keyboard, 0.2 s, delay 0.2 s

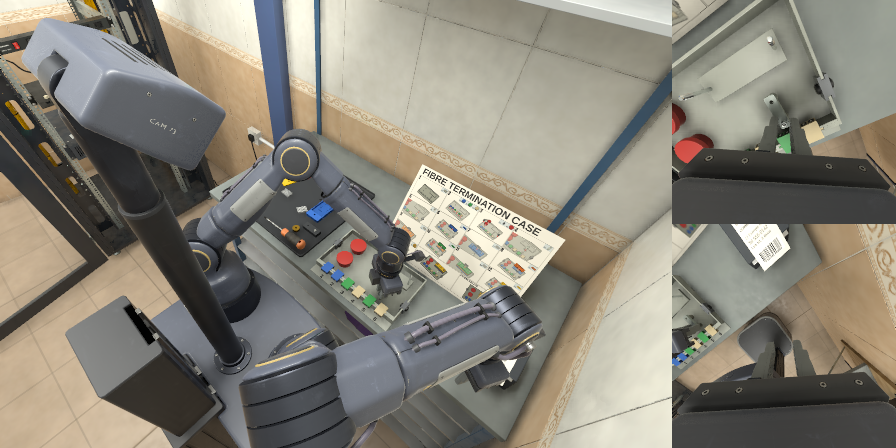R 245 652 202, 0 100 0, 28 0 -96, 26. L 153 858 482, -1 100 0, 24 1 -97, 16. Base. Camera 902, 2 76 65, 100 -2 0

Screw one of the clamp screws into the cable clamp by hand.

L> q23
